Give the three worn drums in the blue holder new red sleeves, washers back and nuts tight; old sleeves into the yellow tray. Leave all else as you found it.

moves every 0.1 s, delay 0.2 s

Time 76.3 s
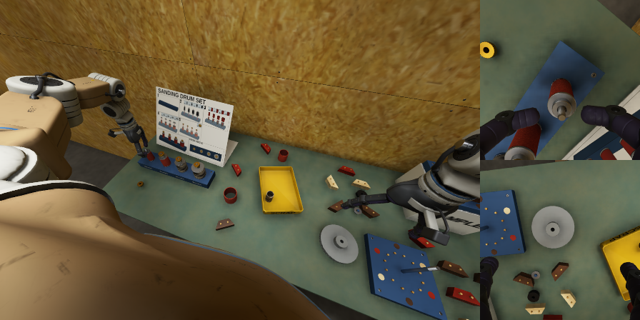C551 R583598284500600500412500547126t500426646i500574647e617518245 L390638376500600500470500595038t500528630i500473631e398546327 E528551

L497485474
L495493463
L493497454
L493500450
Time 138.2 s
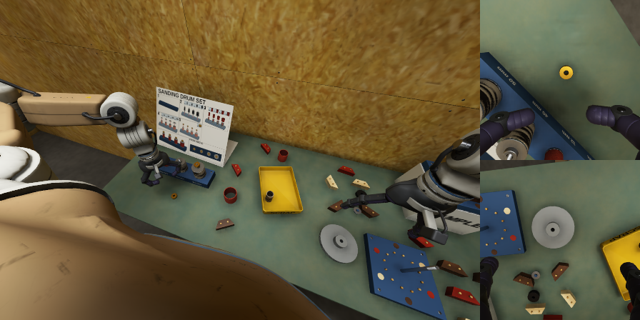C551 R583598284500600500412500547126t500426646i500574647e617518245 L427632336500600500416500446048t500533630i500468630e383542315 E528551

L508497544
L506500537
L505506527
L503514515
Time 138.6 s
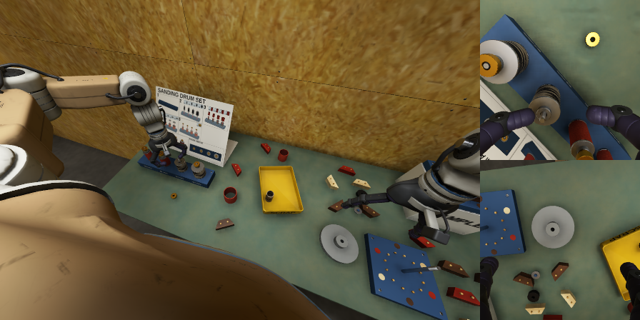C551 R583598284500600500412500547126t500426646i500574647e617518245 L430629353500600499416500446048t500533630i500468630e391541323 E528551

L501521506
L500521501
L501517499
L500510498
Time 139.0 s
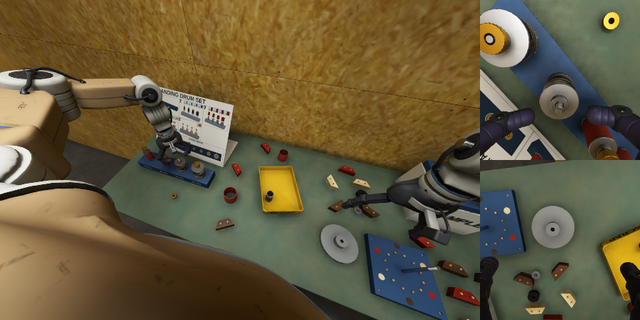C551 R583598284500600500412500547126t500426646i500574647e617518245 L431637361500600499416499446048t500533630i500468630e397543327 E528551

hold
hold
hold
Lt500495500i500505500
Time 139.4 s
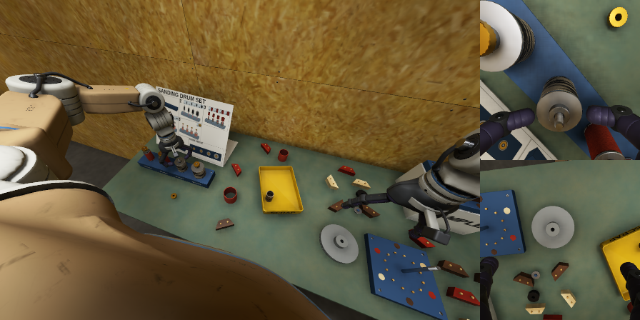C551 R583598284500600500412500547126t500426646i500574647e617518245 L431641361500600500416500446048t500533630i500468630e398546327 E528551

hold
Li500505500
Lt500494500i500501500
Li500499500
Lt500499499i500503499
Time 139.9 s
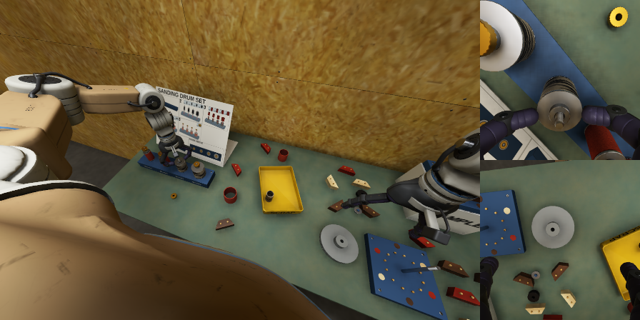C551 R583598284500600500412500547126t500426646i500574647e617518245 L431641361500600500416500446039t500528630i500472630e398546327 E528551

Lt500499498i500507498
hold
Lt500497499
L500499498i500506499
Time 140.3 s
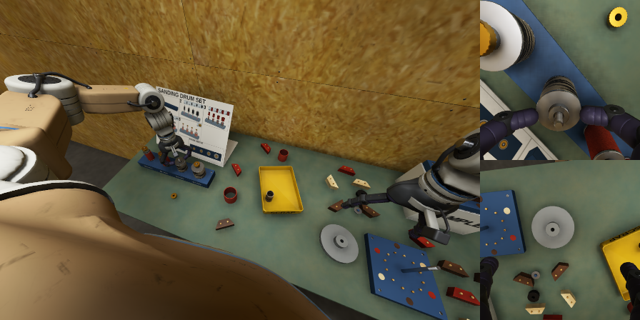C551 R583598284500600500412500547126t500426646i500574647e617518245 L431641361500600500416500446038t500527630i500472630e398546328 E528551

Lt500495498i500507498
Li500508498
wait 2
L500497498
L500496498
L501496499
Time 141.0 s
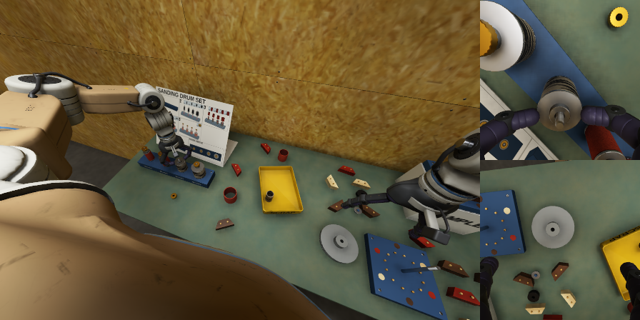C551 R583598284500600500412500547126t500426646i500574647e617518245 L431641361500600500416500446038t500528630i500473630e398546327 E528551

L501495499t500494498i500509496
L501493499
L501489498
L501482498
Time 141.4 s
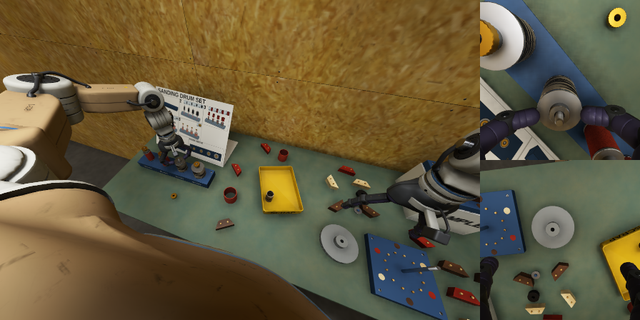C551 R583598284500600500412500547126t500426646i500574647e617518245 L431640361500600500416500446038t500527630i500473631e398545327 E528551

L499477497
L497475495
L490479490
L481487481
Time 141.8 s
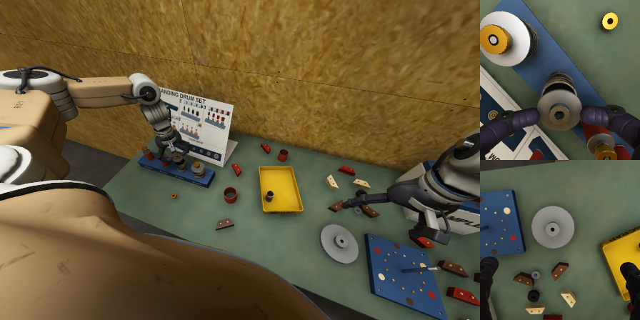C551 R583598284500600500412500547126t500426646i500574647e617518245 L431632361500600500416500446038t500527630i500473631e396543327 E528551

L473494473
L466497467
L464500465
L465504465
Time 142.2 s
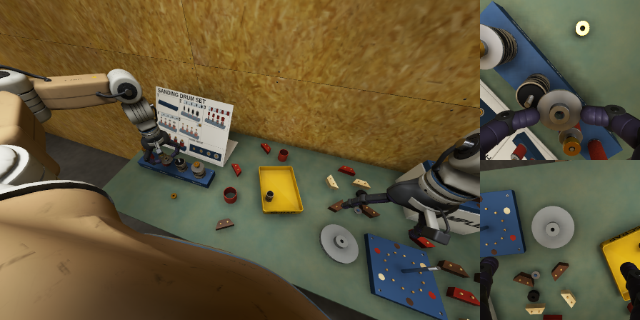C551 R583598284500600500412500547126t500426646i500574647e617518245 L422628352500600500416500446038t500527630i500473631e388540320 E528551

L470513470
L478524478
L487535486
L494544493
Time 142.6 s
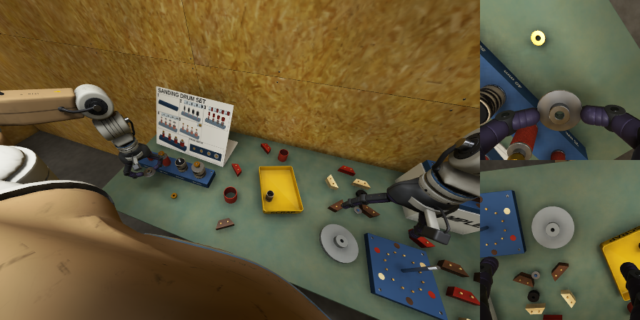C551 R583598284500600500412500547126t500426646i500574647e617518245 L409631341500600500416500446038t500527630i500473630e376538306 E528551

L499545497
L500540499
L500532499
L501523498e511509512
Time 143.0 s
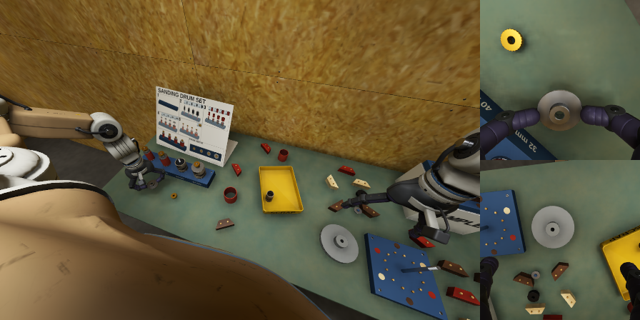C551 R583598284500600500412500547126t500426646i500574647e617518245 L405652337500600499416499446037t500527630i500473630e378542308 E528551

L501516498
L501510500
L500505498
L500500499
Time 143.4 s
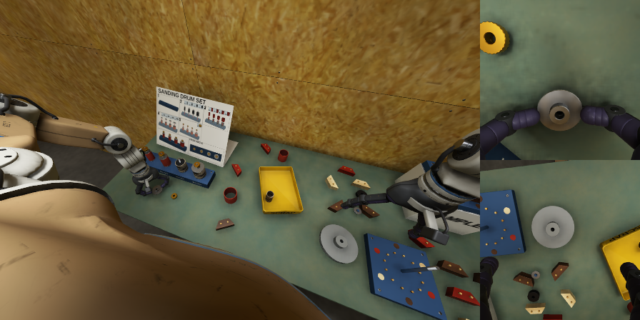C551 R583598284500600500412500547126t500426646i500574647e617518245 L406663337500600499416499446037t500527630i500473630e383547313 E528551

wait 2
Lt500496499i500507498
Lt500499499i500502499
Lt500501500i500499500
Lt500503500i500496500
Lt500505500i500494500
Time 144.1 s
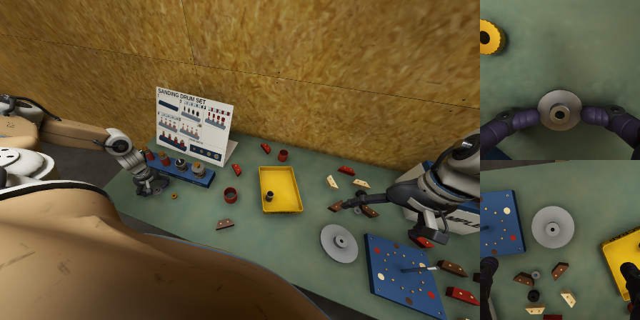C551 R583598284500600500412500547126t500426646i500574647e617518245 L405663337500600500416500446037t500528630i500473630e383548314 E528551

hold
hold
hold
L501497499t500502503i500495507
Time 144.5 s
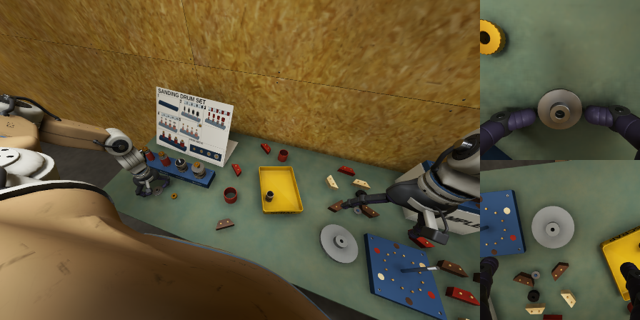C551 R583598284500600500412500547126t500426646i500574647e617518245 L405663337500600500416500446045t500531630i500469630e383548314 E528551

L501487498t500505507
L500474498t500504506
L500461499i500499502
L500452499
L501448500
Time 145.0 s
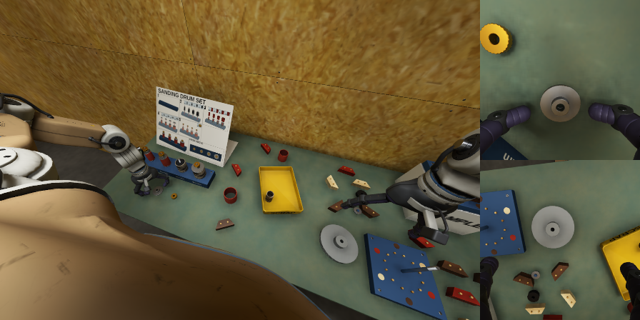C551 R583598284500600500412500547126t500426646i500574647e617518245 L405658337500600500416500446057t500537636i500463637e381545312 E528551

L504449502
L511456508t500501500
L519466516
L529481525
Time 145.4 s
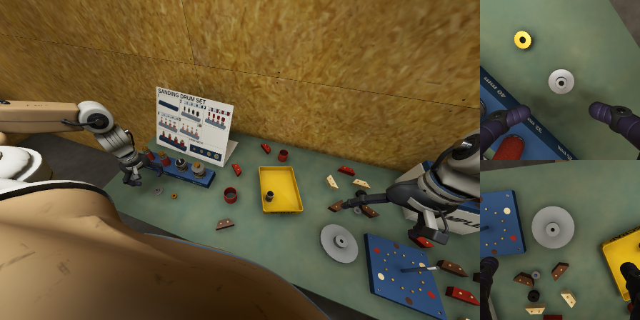C551 R583598284500600500412500547126t500426646i500574647e617518245 L406638338500600501416500446058t500537637i500462638e375539304 E528551

L536490531
L538496533
L537498531e535503535
L530501525
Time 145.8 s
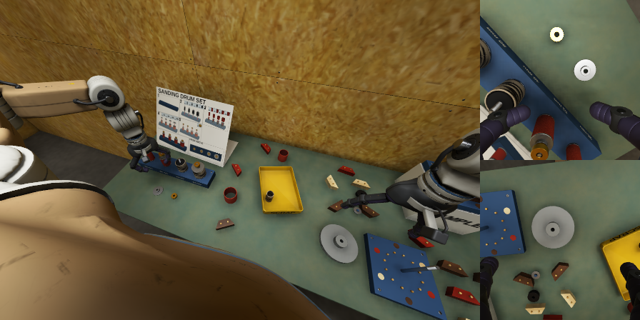C551 R583598284500600500412500547126t500426646i500574647e617518245 L417629348500600500416500446059t500538637i500462638e382540314 E528551

L522505519
L513517510
L506528504
L502530500
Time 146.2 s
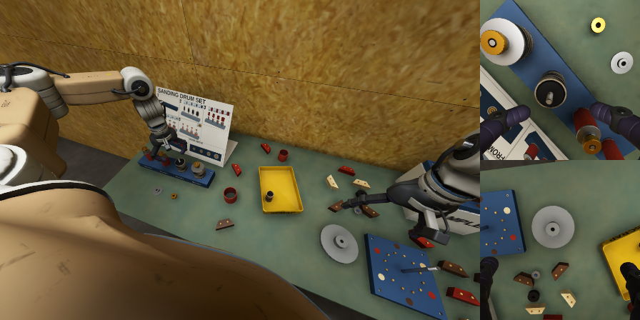C551 R583598284500600500412500547126t500426646i500574647e617518245 L429629359500600499416499446059t500538637i500462638e395541325 E528551

L501528498
L500520498
L500514498
L500507499
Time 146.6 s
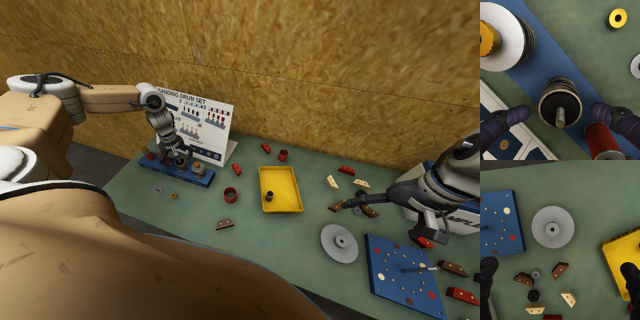C551 R583598284500600500412500547126t500426646i500574647e617518245 L432642361500600499416499446059t500538637i500462638e399547328 E528551

hold
hold
Lt500498498i500505493
Lt500495493
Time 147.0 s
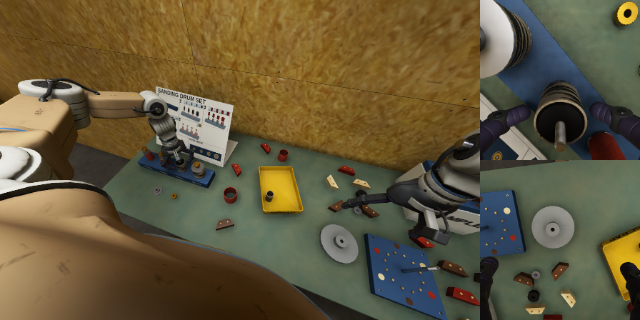C551 R583598284500600500412500547126t500426646i500574647e617518245 L431647361500600500416500446059t500538637i500462638e400549328 E528551

Li500505494
Li500505498
Lt500499499i500505500
Lt500499500i500505500
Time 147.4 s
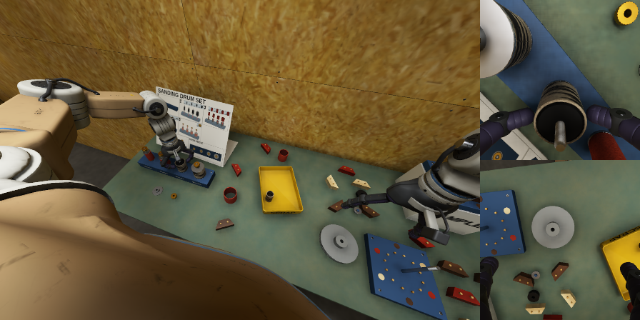C551 R583598284500600500412500547126t500426646i500574647e617518245 L431647361500600500416500446048t500533631i500468631e400549328 E528551

Lt500497500i500505500
Lt500496500i500500499
hold
Lt500500501i500504498
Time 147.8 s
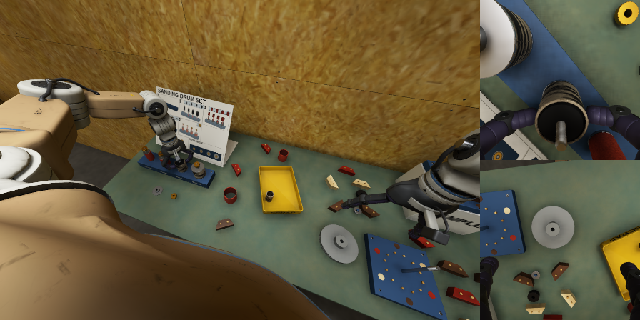C551 R583598284500600500412500547126t500426646i500574647e617518245 L431647361500600500416500446042t500531630i500472631e400549328 E528551

Lt500499500i500510497
Lt500496499i500512496
hold
Lt500493497i500512497
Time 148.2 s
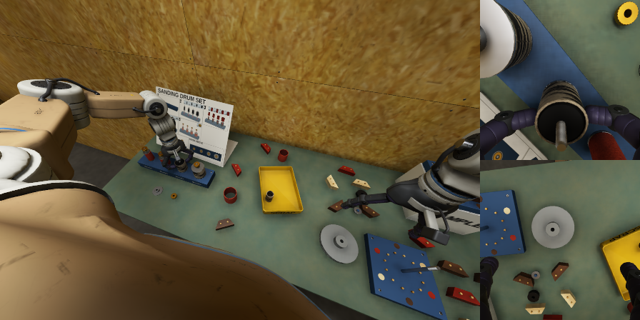C551 R583598284500600500412500547126t500426646i500574647e617518245 L432647361500600500416500446041t500531631i500473630e400549328 E528551

Li500511497
hold
hold
L500489498
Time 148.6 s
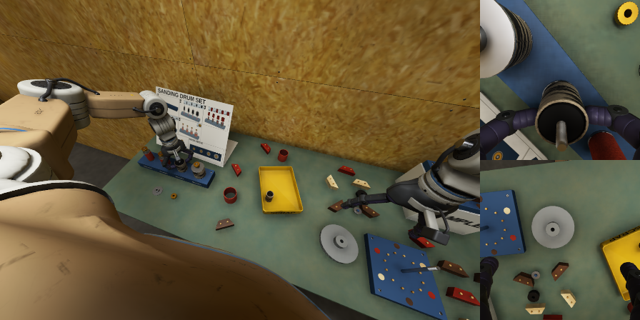C551 R583598284500600500412500547126t500426646i500574647e617518245 L431647361500600500416500446039t500530630i500474631e400549328 E528551

L500480498
L500475498
L500475498
L500473498
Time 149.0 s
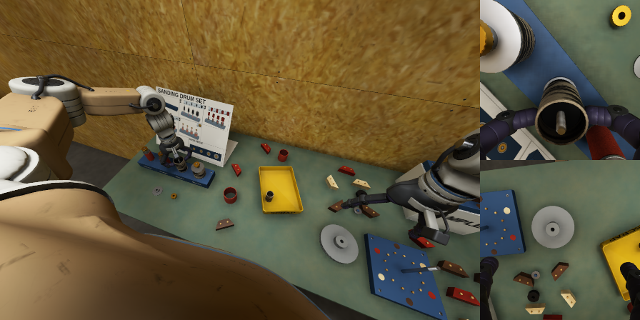C551 R583598284500600500412500547126t500426646i500574647e617518245 L431642361500600500416500446039t500530630i500474631e399547327 E528551

L501471499
L500469498e499483501
L497469496e497479499
L488476491e490483494
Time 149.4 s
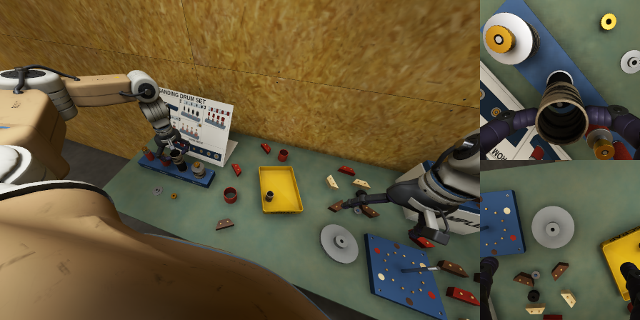C551 R583598284500600500412500547126t500426646i500574647e617518245 L431630361500600500416500446039t500530630i500474631e396543326 E528551

L478488484e482490486
L469494478e475496479
L462497474
L464498476
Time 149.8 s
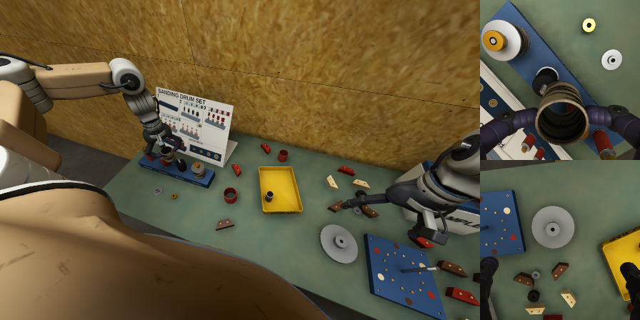C551 R583598284500600500412500547126t500426646i500574647e617518245 L424623357500600500416500446039t500530630i500474631e390536322 E528551

L469499479
L477498484
L485498489
L493499494
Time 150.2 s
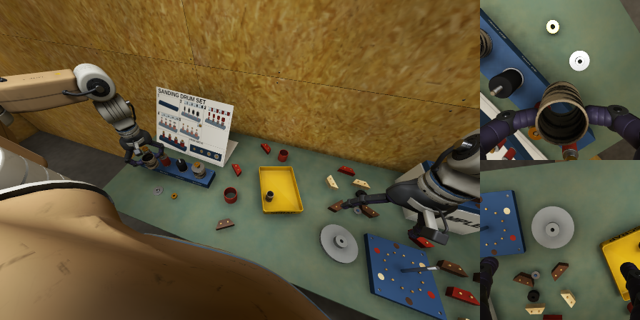C551 R583598284500600500412500547126t500426646i500574647e617518245 L410623348500600500416500446039t500530630i500474631e379537310 E528551

hold
hold
hold
B501498497
B503493488
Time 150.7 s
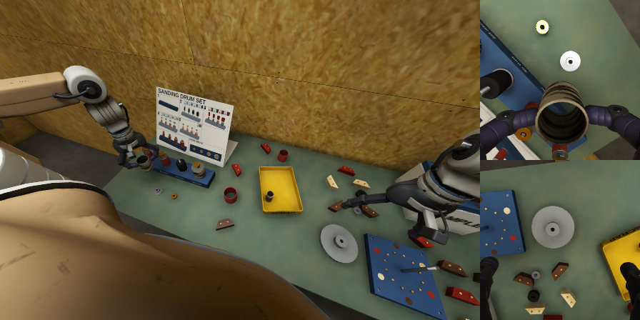C551 R583598284500600500412500547126t500426646i500574647e617518245 L407623346500600500416500446039t500530630i500474631e377538306 E528551

B505486476
L503497498 B508478463
B510471451
B512465441
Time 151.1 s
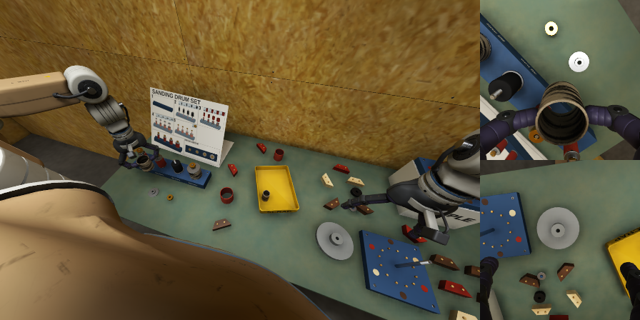C551 R584598284500600500412500547126t500426646i500574647e620518243 L408623346500600500416500446039t500530630i500474631e380538308 E528551

B514461433
B514457427
B515454424
B515454423
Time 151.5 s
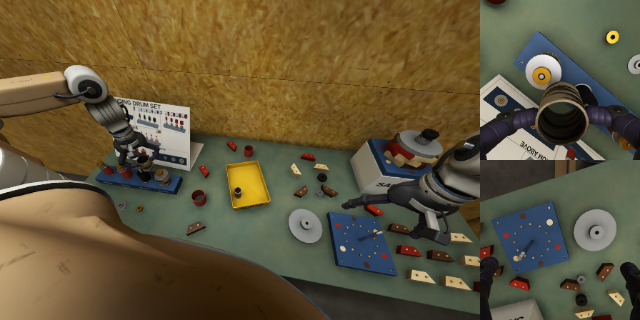C551 R584598284500600500412500547126t500426646i500574647e618519244 L408623346500600500416500446039t500530630i500474631e377538306 E528551

B514456425
B514458429
B513462436
B512466443
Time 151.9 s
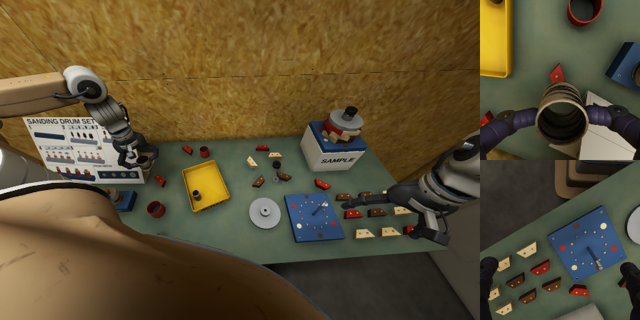C551 R583598284500600500412500547126t500426646i500574647e617518244 L407623346500600500416500446039t500530630i500474631e376538306 E528551

B509473454
B507480465
B505488479
hold
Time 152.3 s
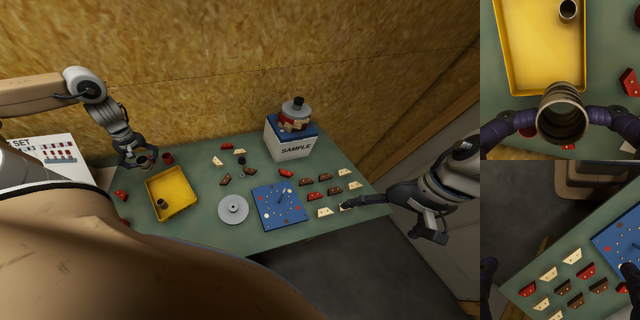C551 R583598284500600500412500547126t500426646i500574647e618518243 L407623346500600500416499446039t500530630i500474631e378538308 E528551

hold
hold
hold
hold
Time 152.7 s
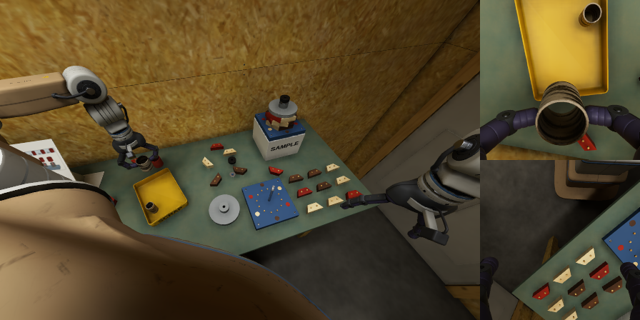C551 R583598284500600500412500547126t500426646i500574647e616518245 L407623346500600500416500446039t500530630i500474631e376538306 E528551

L501498498
L496502495
L491508493
L493518494
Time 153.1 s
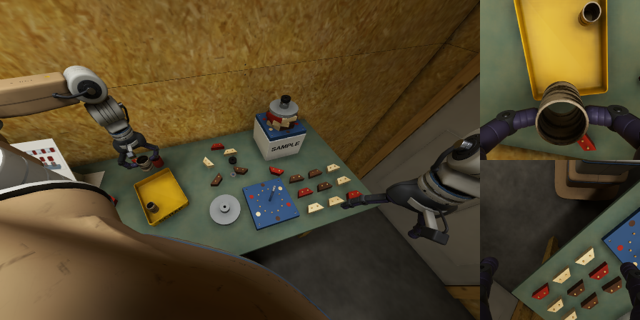C551 R583598284500600500412500547126t500426646i500574647e617518245 L407623346500600500416500446039t500530630i500474631e376538306 E528551

L497528497
L501536499
L501541499
L500541498
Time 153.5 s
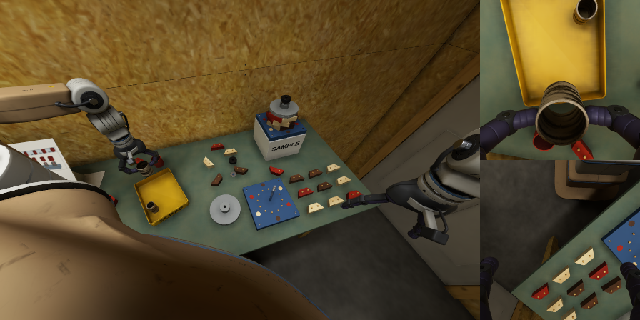C551 R583598284500600500412500547126t500426646i500574647e617518245 L404629344500600500416500446039t500530630i500474631e376539306 E528551

L500535498
L500527498
L501519498
L501513498
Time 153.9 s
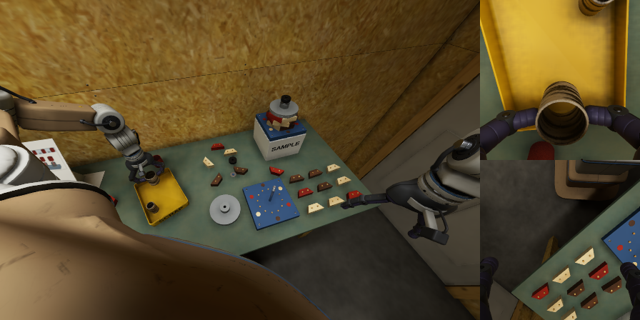C551 R583598284500600500412500547126t500426646i500574647e617518245 L404649344499600499416499446039t500530630i500474631e381542312 E528551

L500508498
L500503499
hold
L501498499
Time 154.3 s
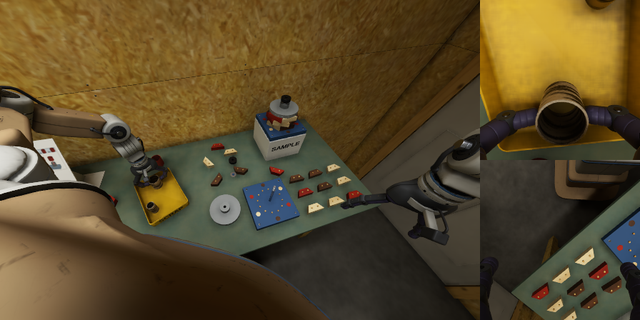C551 R583598284500600500412500547126t500426646i500574647e617518245 L404656344500600500416499446039t500530630i500474631e383544314 E528551

hold
Lt500495498i500508498
Lt500498499i500503499
Lt500501500i500499500
Lt500503500i500497500
Lt500505503i500495500
Lt500509509i500488508
Lt500506507i500491507
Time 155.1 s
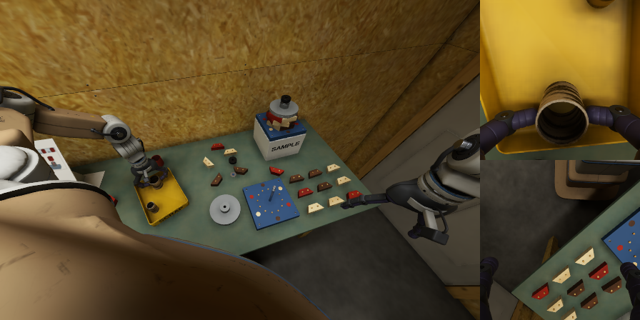C551 R583598284500600500412500547126t500426646i500574647e617518245 L404656344500600500416500446043t500532630i500472631e383544314 E528551

Lt500502503i500495505
hold
Lt500499500
L500497499
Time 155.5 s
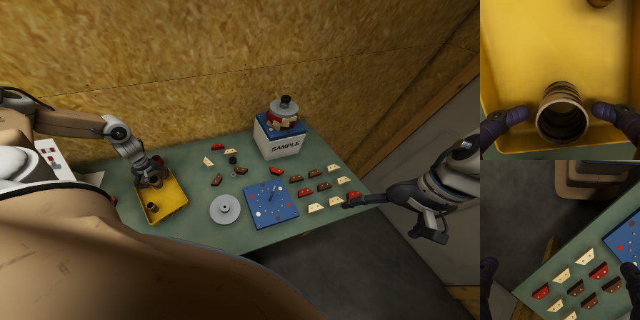C551 R583598284500600500412500547126t500426646i500574647e617518245 L404656344500600500416500446061t500539638i500462638e383544314 E528551

L500488499
L501476499
L500464498
L500455500
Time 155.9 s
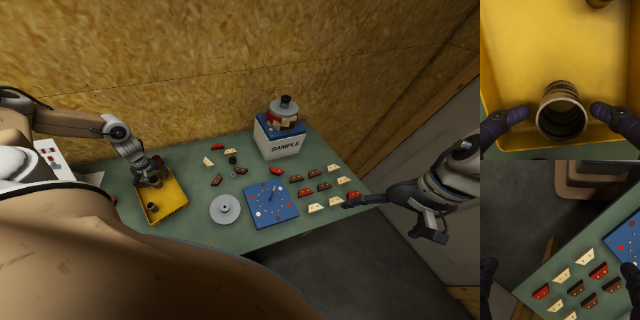C551 R583598284500600500412500547126t500426646i500574647e617518245 L404654344500600500416500446059t500538638i500462638e382544314 E528551

L498454507
L496459515
L494469528
R500499499 L492480537
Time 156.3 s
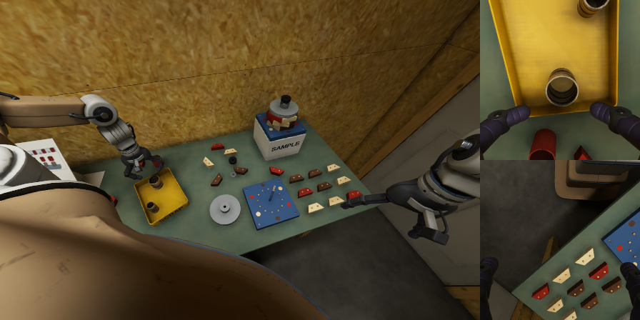C551 R583598284500600500412500547126t500426646i500574647e617518245 L404640345500600501416500446059t500538638i500462638e377540308 E528551

L491490544e524497530
L490498545e531496533
L491508539e533503533
L493517530e533509526
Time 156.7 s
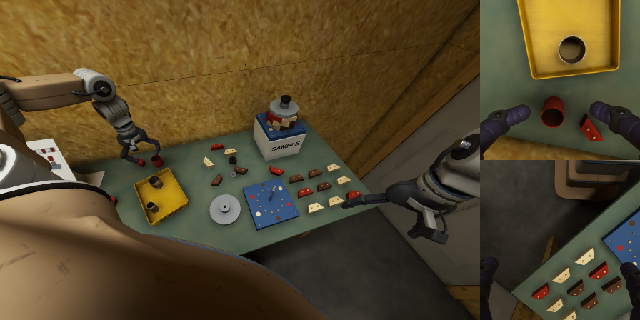C551 R583598284500600500412500547126t500426646i500574647e617518245 L401629358500600500416500446059t500538638i500462638e383538315 E528551

L496525518
L498528509
L499524503
L499516500
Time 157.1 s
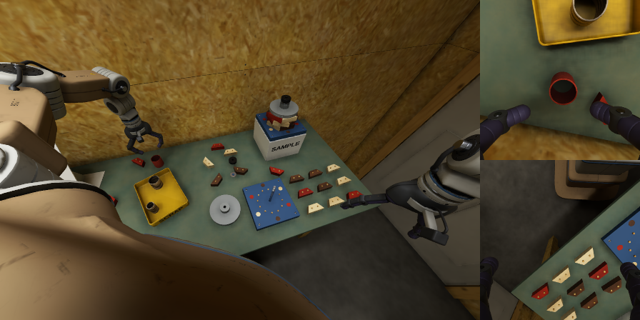C551 R583598284500600500412500547126t500426646i500574647e617518245 L397636374500600499416500446059t500538638i500462638e396541326 E528551

L500507498
hold
hold
hold
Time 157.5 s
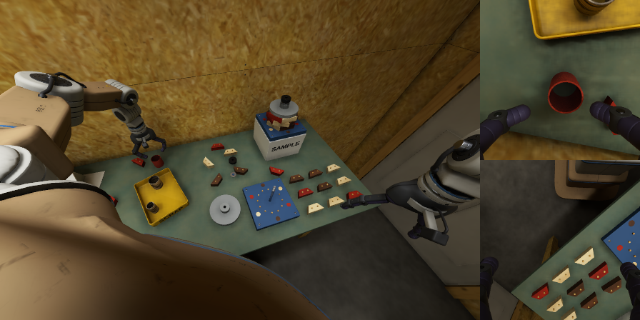C551 R583598284500600500412500547126t500426646i500574647e617518245 L397644376500600500416500446059t500538638i500462638e400546328 E528551

L498505497
L496513495
L497516495
L499514497
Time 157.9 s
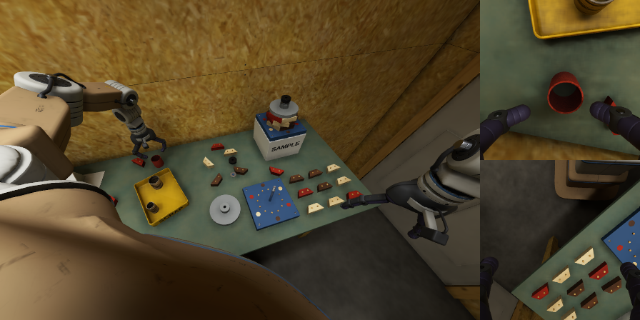C551 R583598284500600500412500547126t500426646i500574647e617518245 L397645376500600500416500446059t500538638i500462638e400546328 E528551

L500514498
L500513498
L501511498
L500509498
